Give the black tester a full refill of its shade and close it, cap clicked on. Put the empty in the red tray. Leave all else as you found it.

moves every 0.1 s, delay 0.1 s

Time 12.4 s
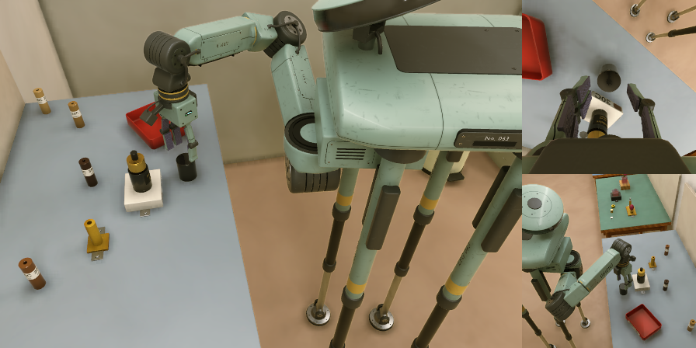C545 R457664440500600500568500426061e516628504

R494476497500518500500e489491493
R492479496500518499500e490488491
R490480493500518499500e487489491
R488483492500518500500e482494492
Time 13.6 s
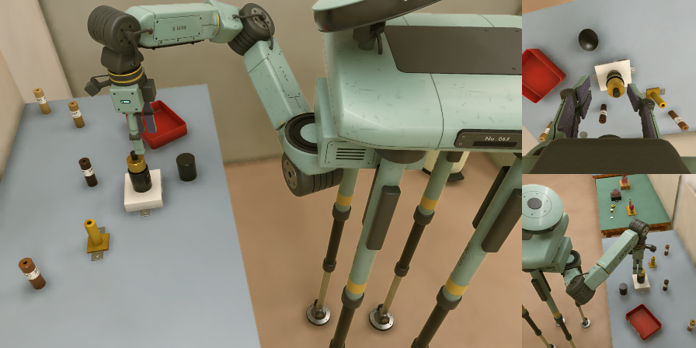C545 R437649427501600500495500400061e494618489

R486514491500517501490e486508497
R494524496500517501500e490516505
R499529499500515500500e496516509
R500526501499514500500
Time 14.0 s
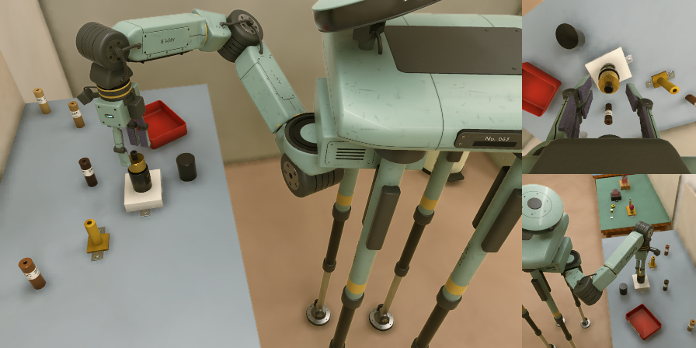C545 R433658425500600500470501404050e489623490

R501518500499510500476
R501509500
R500503500
hold
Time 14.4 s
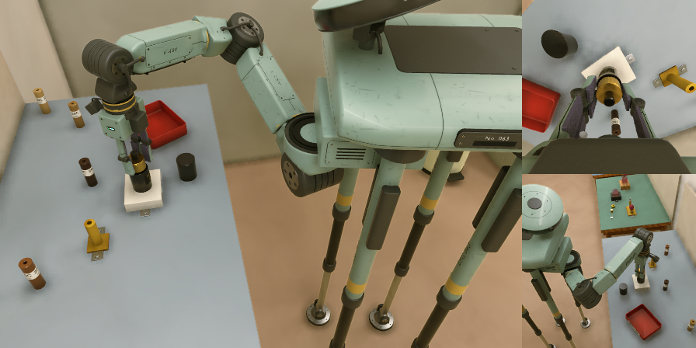C545 R433662425500600499462500407037e490624491

hold
R500500501501486500500
R500500501501471500500
R500500501500457500500
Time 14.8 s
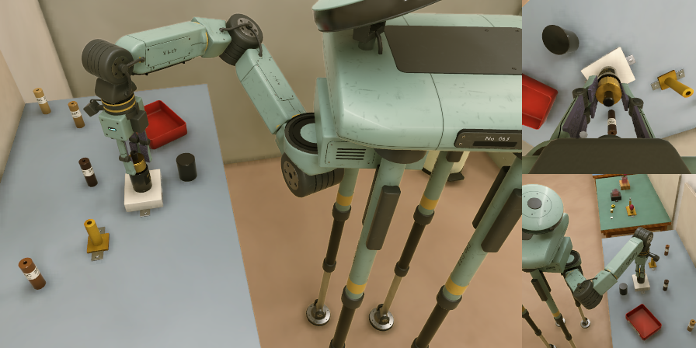C545 R433662425500600500481500402036e489627492

R500500501500449500500
R500499501500443500500e490515501
R500499501500443500500e498502500
R500499501500442500500e499501500
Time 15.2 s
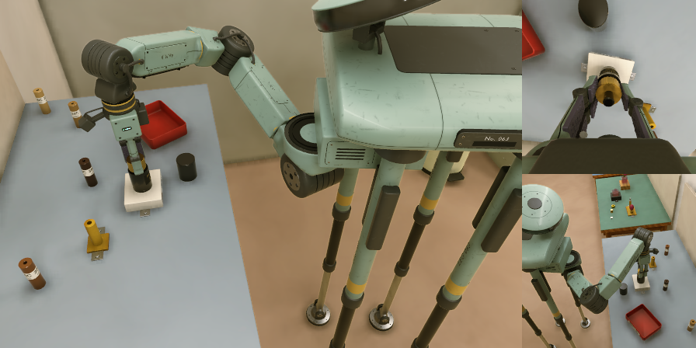C545 R434662425500600500547500412036e484633492

R499499501500443500500e500500500
R499499501500443500500e502498500
R499498501500442500500e499501500
R499498501499442500500e500500500
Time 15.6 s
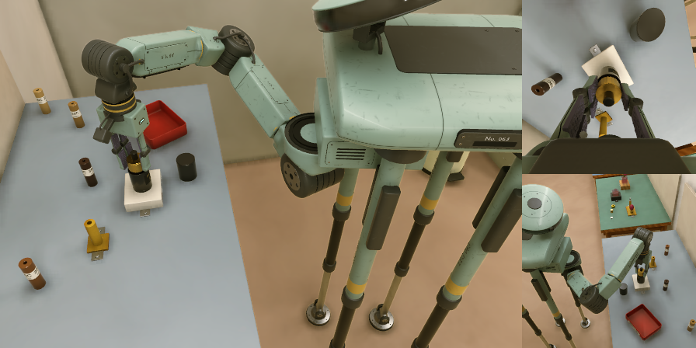C545 R434662425500600500599500486036e484633492

R499498501499443500500e502497500
R499498500500442500500e500500500
R499498500500442500500e500500500
R499497500500443500500e502497500
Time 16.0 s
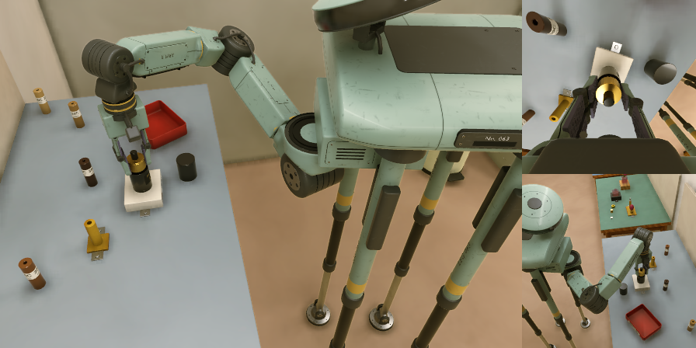C545 R434662425500600500577500564036e484633492

R499497500500443500500e499500500
R499497500500443500500e500499500
R499497500500443500500e502496499
R499496500500443500500e499500499
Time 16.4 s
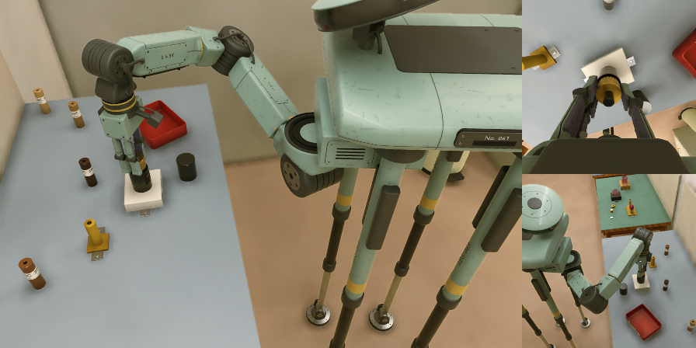C545 R434662425500600500505500600036e485632492

R500496500500444500500e493509500
R500496500500453500500e497503500
R500496500500464500500e499500499
R500496500500479500500e499500499
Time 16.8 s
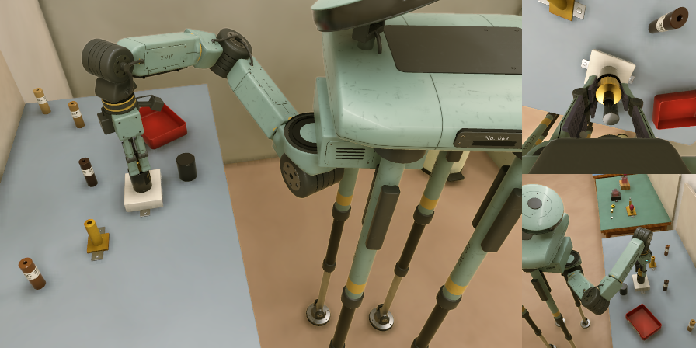C545 R433662425500600500444500583036e483634492

hold
hold
hold
R500496500500500500512
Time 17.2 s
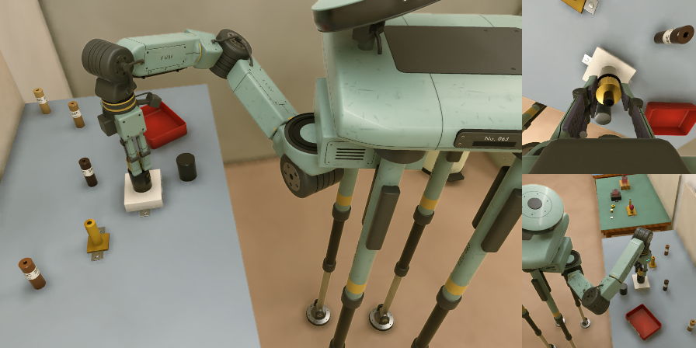C545 R433662425500600500435500576036e483635492

hold
hold
hold
R500501500500505500500
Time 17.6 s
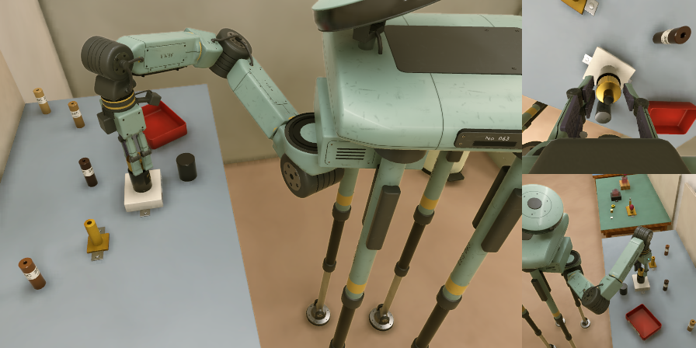C545 R433661425500600500435500576048e483634492

R500501500500514500500
R500501500500528500500
R500500500500543500500e514479499
R500500500500552500500
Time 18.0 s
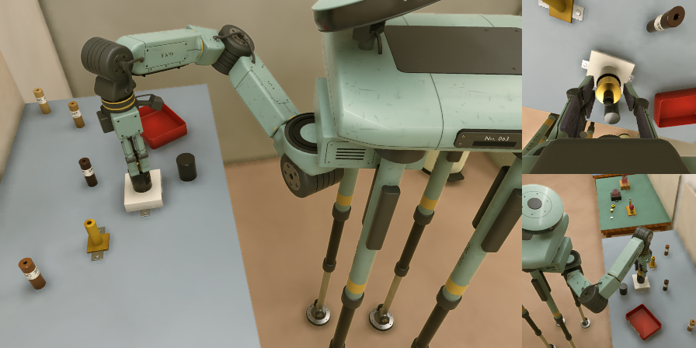C545 R433661425500600500460500592048e485632492

R501500500499555500500
R500501500499557500500e509489499
R500500500500557500500e501500500
R500500500500556500500e497505501
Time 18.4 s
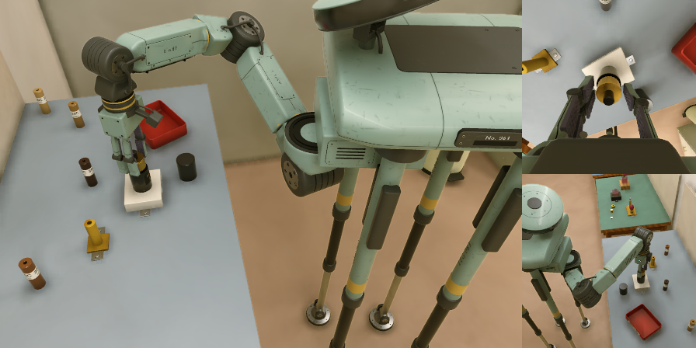C545 R433661425500600500547500588048e490624491

R500500500500557500500e501499500
R500500500500556500500e502497500
R500500500500556500500e499501500
R500501500500556500500e499503501
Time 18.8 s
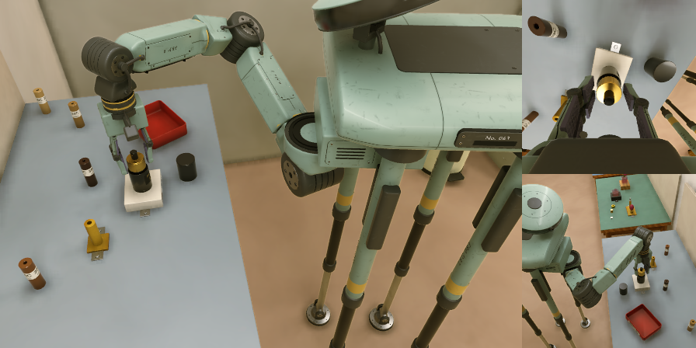C545 R433661425500600500597500525048e490624491

R500501500500557500500e500501500
R500500500500557500500e499501500
R500500500500557500500e501499500
R500500500500557500500e502498500
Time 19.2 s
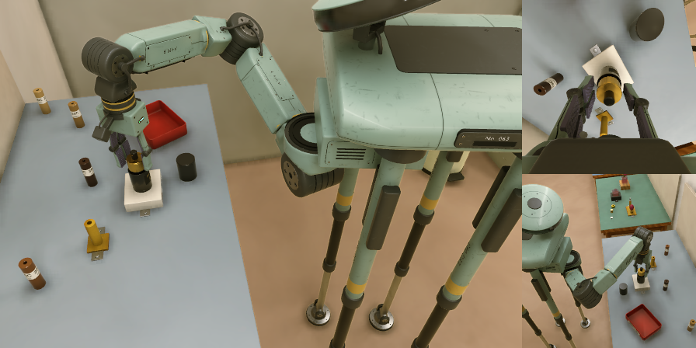C545 R433662425500600500584500445048e490624491

R500500500500557500500e500500500
R500500500500556500500e498503501
R500501500500556500500e501499500
R500501500500557500500e502498500
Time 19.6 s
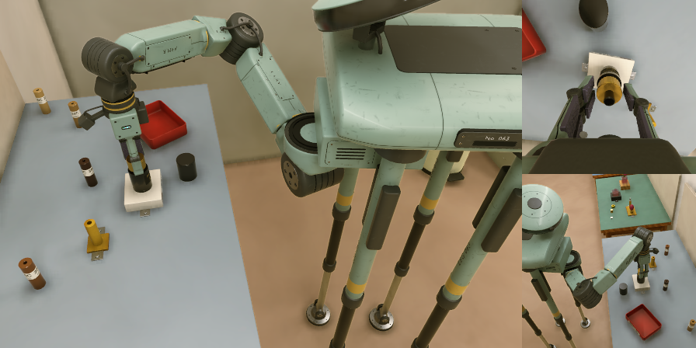C545 R433662425500600500516500401048e490624491

R500500500500557500500e499501500
R500500500500556500500e499502501
R500500500500556500500e500500500
R500500500500556500500e499501500
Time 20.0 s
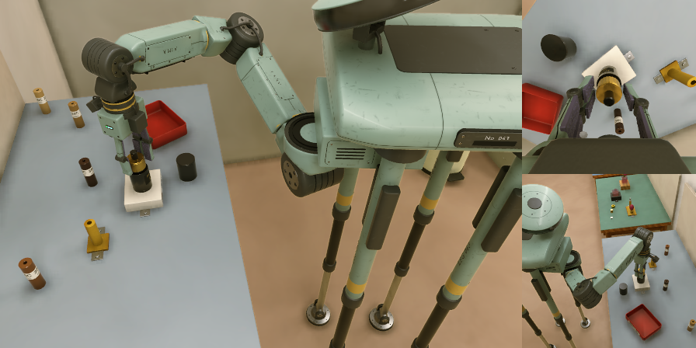C545 R433662425500600500438500421048e490624491

R500500500500557500500e501499500
R500501500500557500500e502498500
R500501500500556500500e500500500
R500500500500549500500e503496499
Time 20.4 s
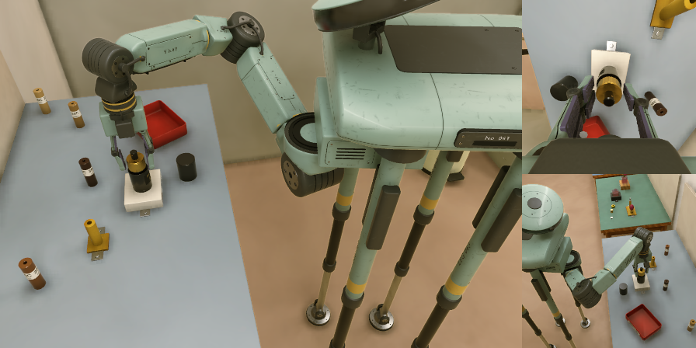C545 R434662425500600500400500491048e491624491

R500500500500537500500
R500500500500522500478
R500500500500511500500
hold
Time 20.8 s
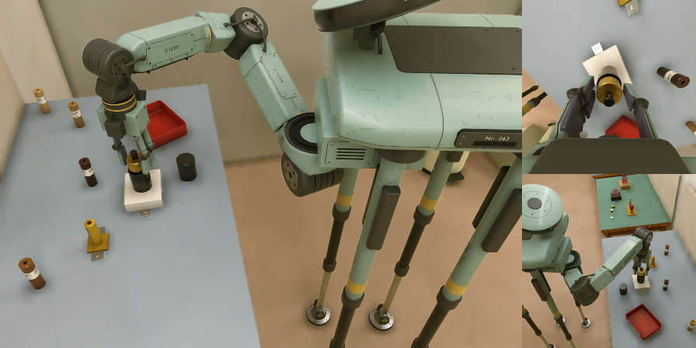C545 R434662425500600500404500529043e493620490

hold
hold
hold
hold
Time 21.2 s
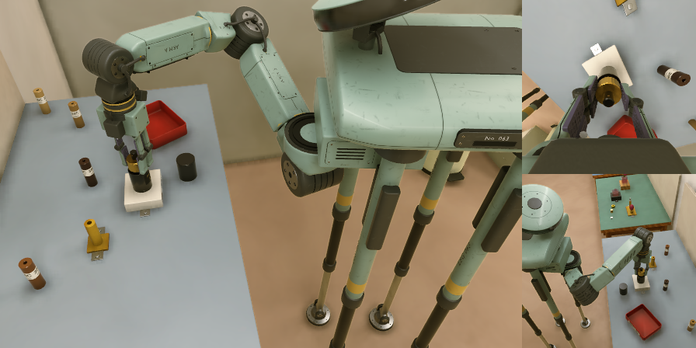C545 R433662425500600500404500530037e493620490

R500500500500491500500
R500499500500479500500
R500499500500463500500
R500499500500451500500e482526505
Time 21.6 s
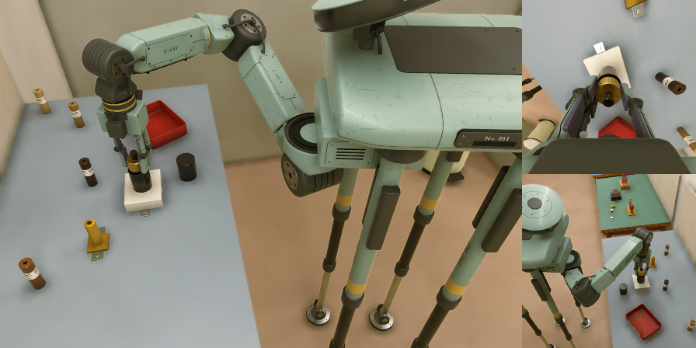C545 R433662425500600500400500510036e492622491

R500499500500444500500
R500499500500443500500e487519502
R500499500500444500500e493510500
R500498501500443500500e498502500
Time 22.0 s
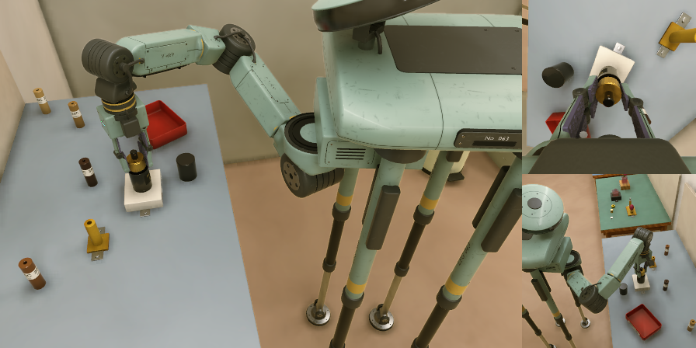C545 R433662425500600500431500427036e485633492

R500498501500444500500e502497500
R500498501500443500500e500500500
R500498501500443500500e499500499
R500498501500443500500e502496499
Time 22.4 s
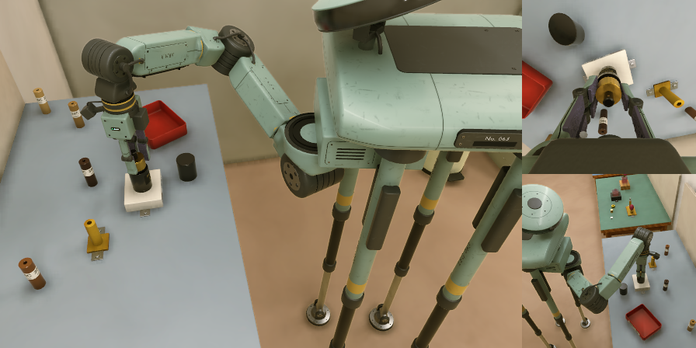C545 R434662425500600500506500400036e484633492

R500498501500443500500e500499500
R500497501500443500500e500499500
R500497501500444500500e502496499
R499497501500444500500e499500499
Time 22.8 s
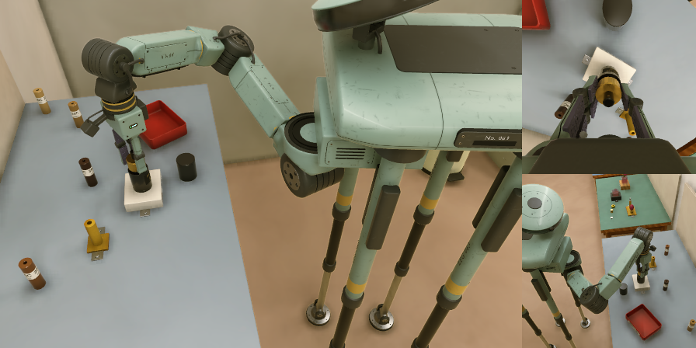C545 R434662425500600500578500437036e485632492

R499497501500442500500e500499499
R499497501500443500500e502495499
R499497501500444500500e499499499
R499496501500444500500e499500500
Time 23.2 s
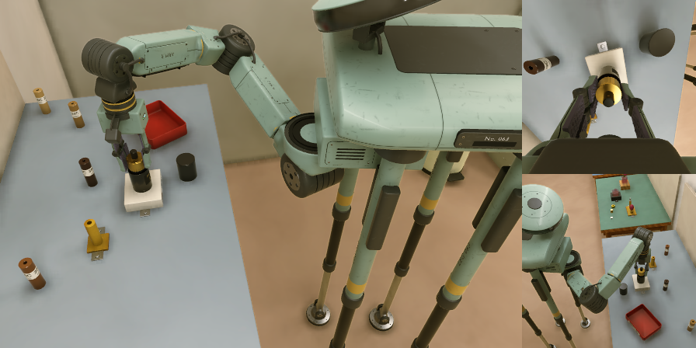C545 R434662425500600500599500516036e485632492

R499496500500443500500e501496499
R499496500500443500500e500498499
R499496500500443500500e500499499
R499496500500443500500e501497499
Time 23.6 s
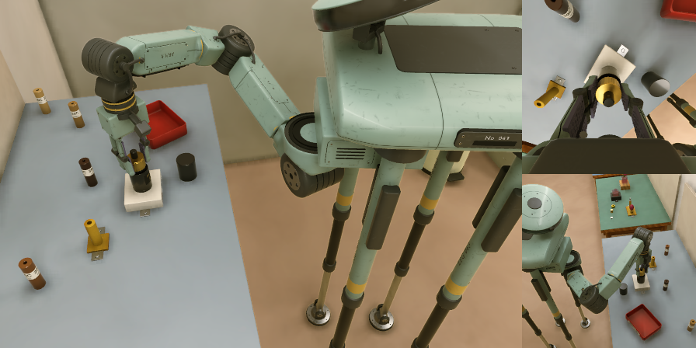C545 R434662425500600500555500583036e484633492

R499496500500443500500e499499499
R499496500500443500500e500498499
R499495500500444500500e496504499
R500495500500446500500e497501499
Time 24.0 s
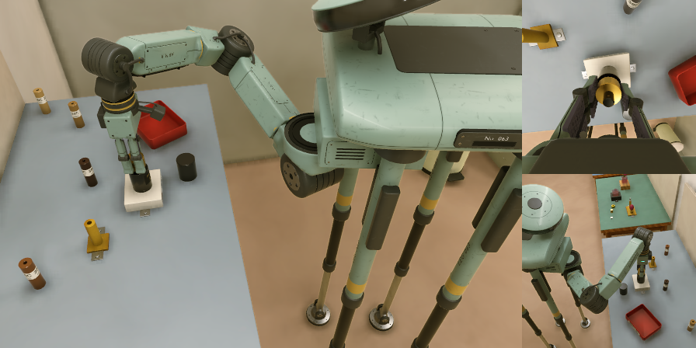C545 R434662425500600500476500597036e484633492

R500495500500457500500e498500499
R500495500500472500500e497502499
R500495500500485500500e497503499
hold
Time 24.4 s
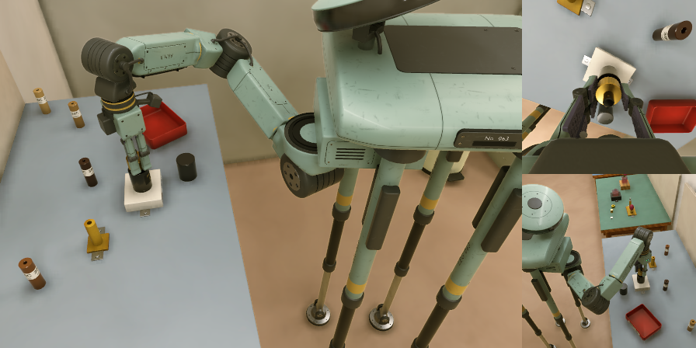C545 R433661425500600500435500576036e483635492

hold
hold
R500495500500500500512
hold
hold
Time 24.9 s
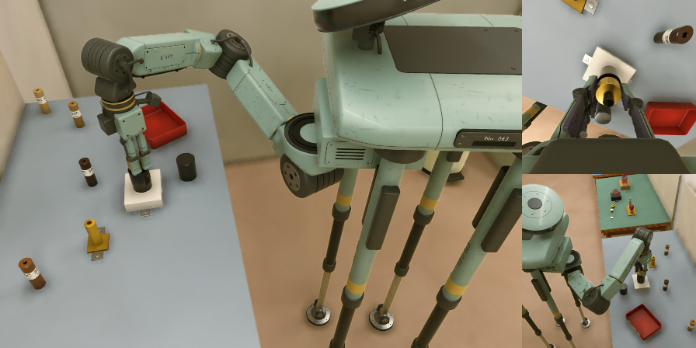C545 R433661425500600500434500576039e483635492

hold
hold
hold
R500501500500506500500
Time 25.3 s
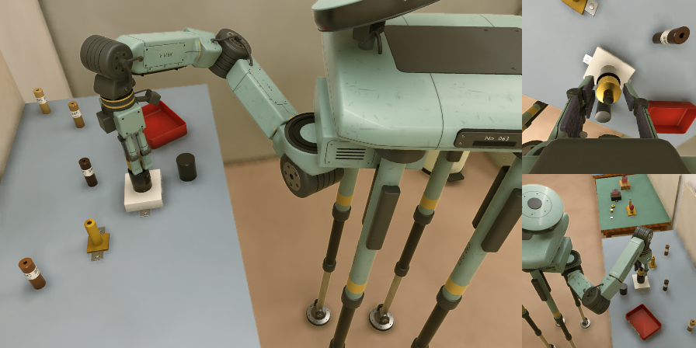C545 R433660425500600500435500576048e483634492

R500501500500516500500
R500500500500530500500
R500499500500544500500e515478499
R500500500500553500500
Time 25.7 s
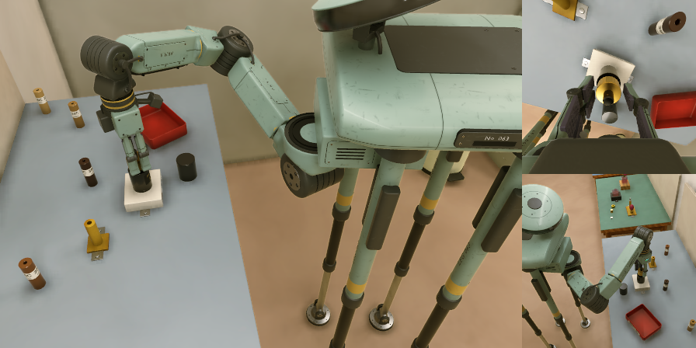C545 R433660425500600500461500592048e486629492

R501500500500556500500e516479498
R500501500499557500500e509489498
R499500500500557500500e502498500
R500500500500557500500e498503501
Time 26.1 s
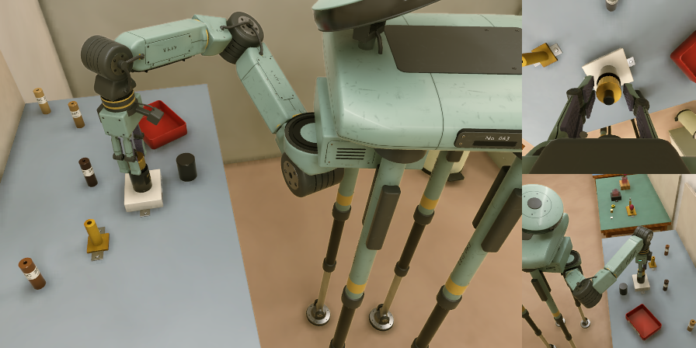C545 R433661425500600500532500595048e490623491

R500500500500558500500e498503501
R500501500500556500500e502499500
R500500500500556500500e502498500
R500500500500557500500e501500501
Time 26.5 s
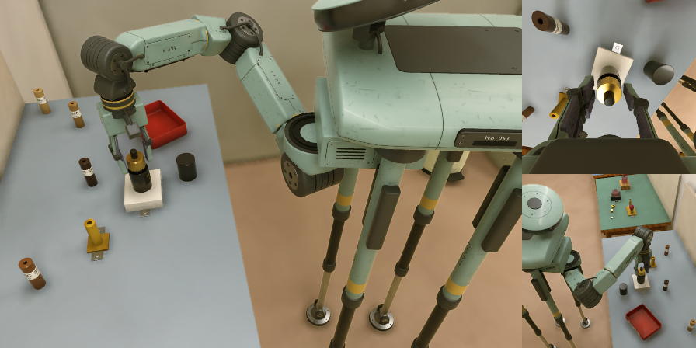C545 R433661425500600500595500530048e490623491

R500500500500557500500e500500500
R500501500500558500500e500501500
R500500500500557500500e498503501
R500500500500557500500e498503501
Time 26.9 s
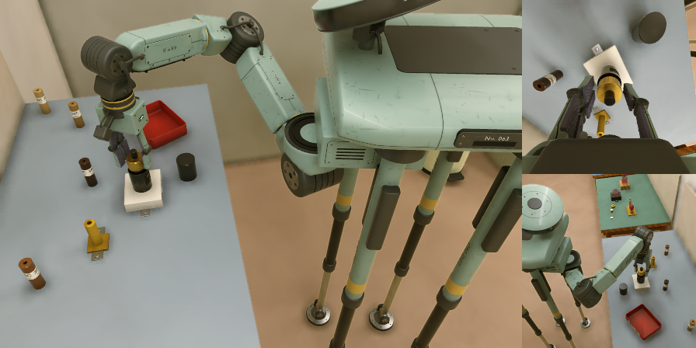C545 R433661425500600500587500450048e490624491

R500500500500557500500e501498500
R500501500500558500500e502498500
R500500500500556500500e501499500
R500501500500558500500e501500500
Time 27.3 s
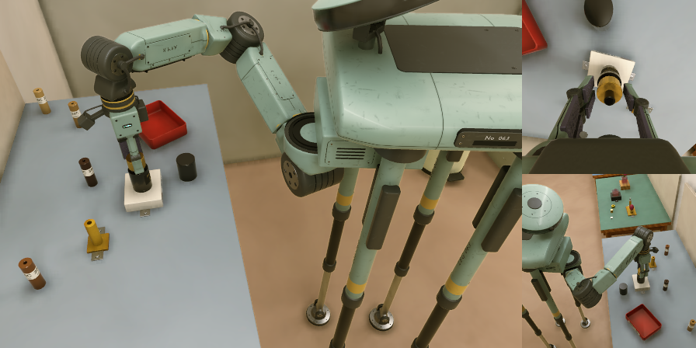C545 R433661425500600500522500402048e490623491

R500500500500557500500e500501500
R500500500500557500500e498503501
R500500500500556500500e498502501
R500501500500558500500e501498500
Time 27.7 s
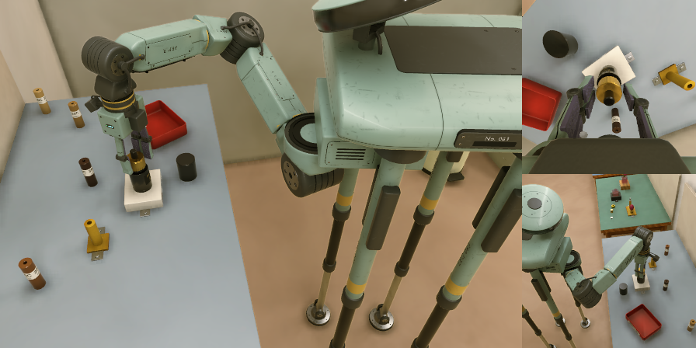C545 R433661425500600500443500418048e490624491

R500501500500558500500e501498499
R500500500500550500500e502497499
R500500500500538500500e498502500
R500500500500523500478e496506501
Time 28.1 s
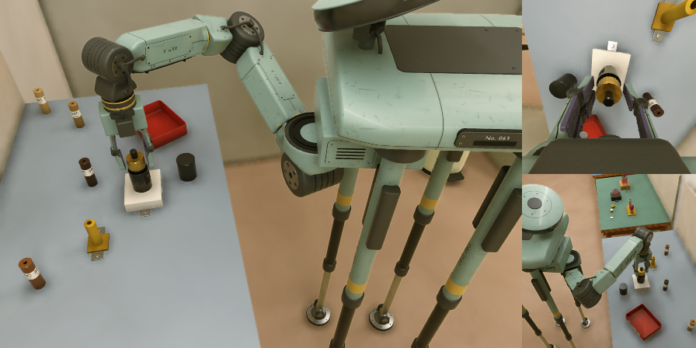C545 R433661425500600500402500481048e491623491

R500500500500511500500
R500500500500504500500
hold
hold
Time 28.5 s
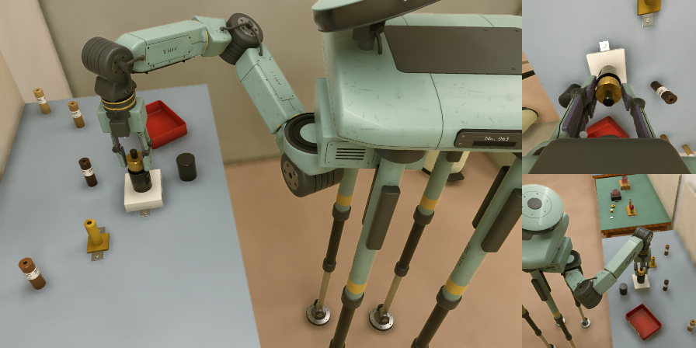C545 R433661425500600500400500497037e490624491

hold
hold
R500500500500489500500
R500500500500476500500
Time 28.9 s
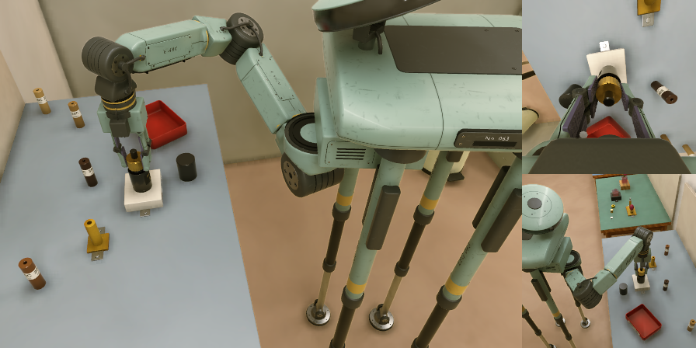C545 R433661425500600500400500495036e490625491

R500500500500462500500e485520502
R500499500500451500500
R500499500500444500500e491513501
R500499500500442500500e498502500
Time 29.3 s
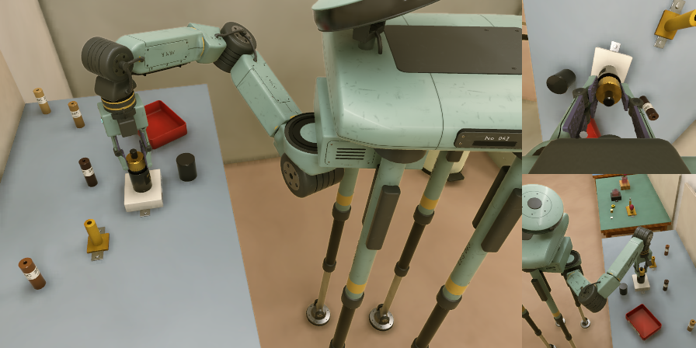C545 R433661425500600500420500440036e484632492

R500499500500443500500e500500500
R500499500500443500500e500499499
R500499500500444500500e501498499
R500498500500444500500e500499500
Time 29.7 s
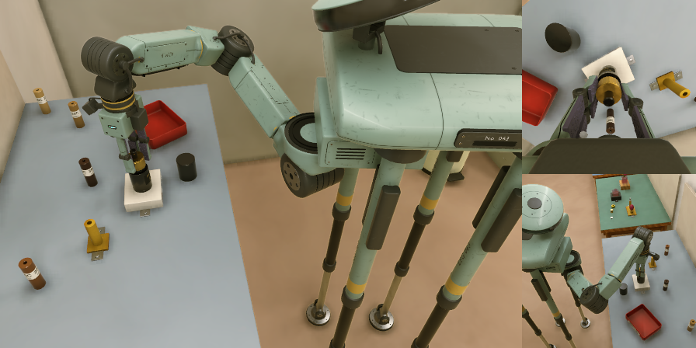C545 R433661425500600500491500400036e485632492

R500498501500442500500e500499500
R500498501500442500500e500499500
R500498501500442500500e500499499
R500498501500442500500e500499499
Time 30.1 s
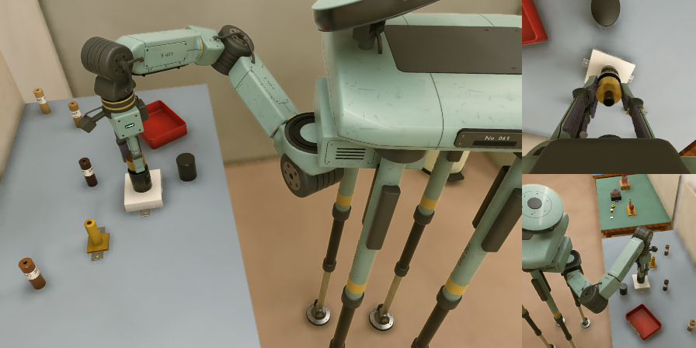C545 R433661425500600500568500427036e484632492

R500498501500444500500e500499499
R500497501500443500500e500499500
R500498500500443500500e500499500
R500499500500443500500e502497500
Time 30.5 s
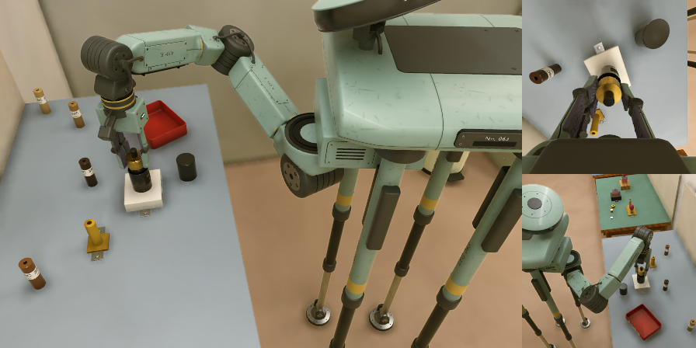C545 R434660425500600500600500501036e484632492

R500500500500443500500e500500500
R500499500500443500500e499501500
R500499500500442500500e501498500
R500499500500442500500e500500500
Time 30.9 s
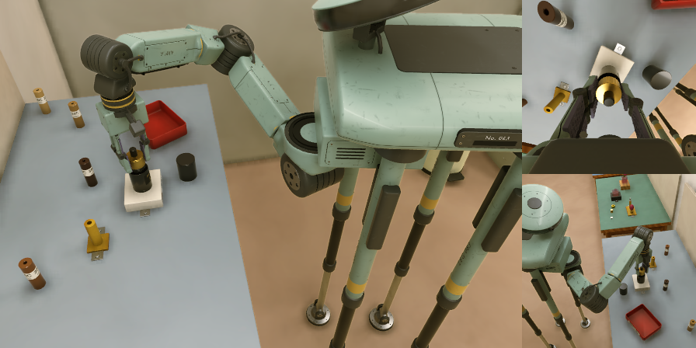C545 R434660425500600500566500575036e485632492

R500499500500444500500e499502500
R499500500500443500500e502498500
R500499500500442500500e497504500
R500499500500444500500e495507500
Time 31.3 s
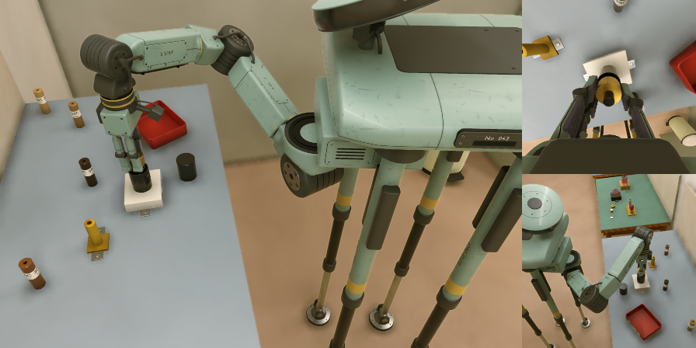C545 R433660425500600500489500599036e484632492

R500500500500456500500e497504500
R500500500500468500500
R500499500500483500500
R500500500
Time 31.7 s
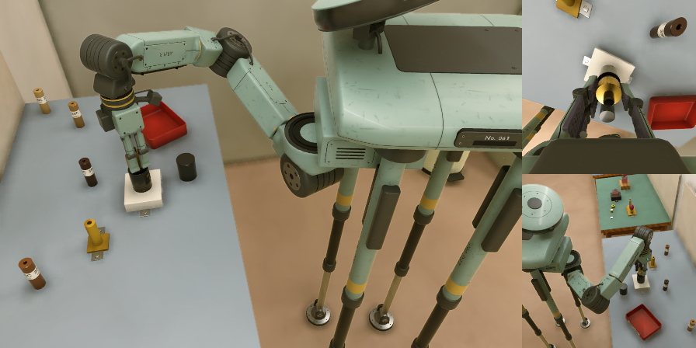C545 R433660425500600500436500577036e482635492

hold
R500500500500500500500
R500500500
R500498500
R500489500e502492497
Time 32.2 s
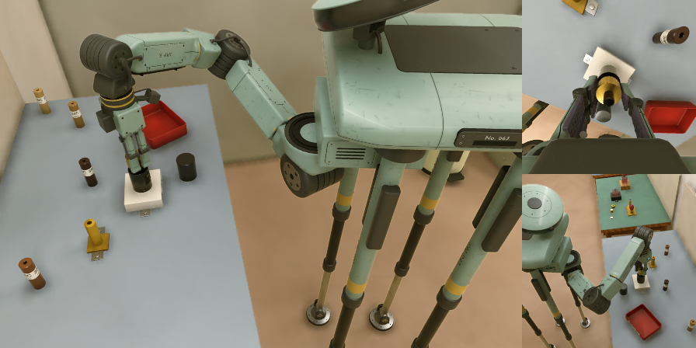C545 R433659425500600500435500576036e482635492

R500479500e502486494
R500470500
R499467497
R493475485500502500500
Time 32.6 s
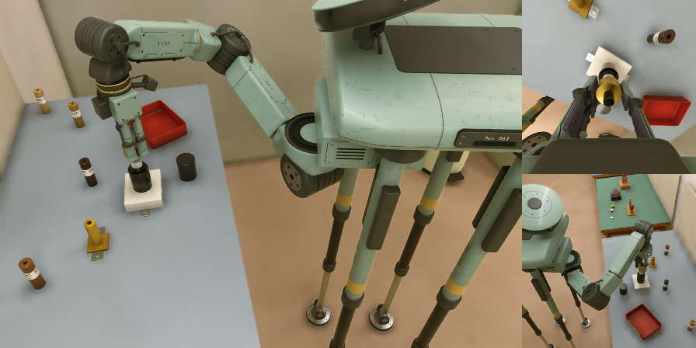C545 R433648425500600500435500576036e482629488

R486485472500505500500
R482494463500506500500
R480499459500505501500e479487468
R479502457500505501500e479489466
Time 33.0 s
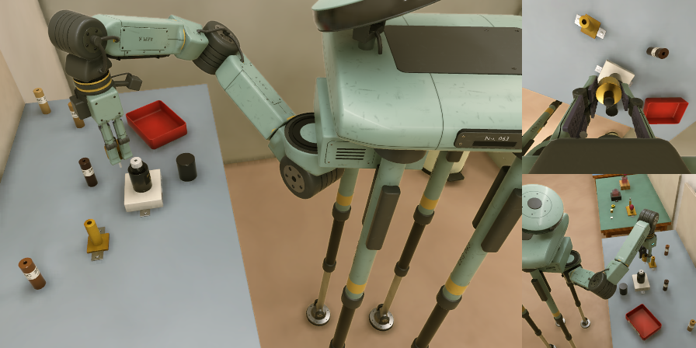C545 R426644410501600500440500580036e474622476

R479503458500505501500e479492466
R479504458500505501500e479494465
R482505463500505501500e483497469
R487506473499504501500e488500478
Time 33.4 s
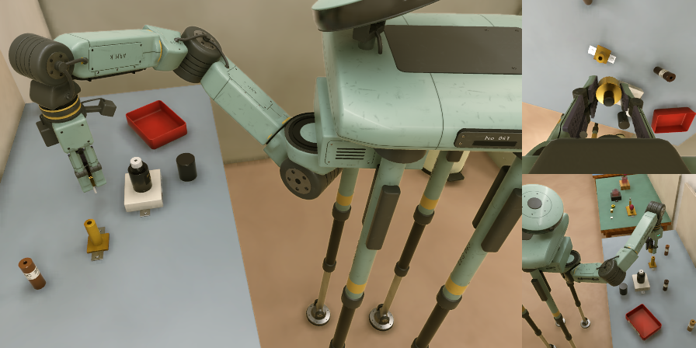C545 R418646393501600501446500584036e465620461

R491507483499503501500e493501487
R495505492
R498502496
hold
